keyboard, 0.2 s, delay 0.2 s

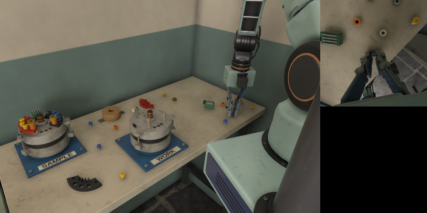R 283 490 771, 0 100 0, 100 0 2, 10. Base. Camera 513, 0 52 86, 100 0 0

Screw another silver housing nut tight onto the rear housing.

> a7 r17 s6 q5 x10
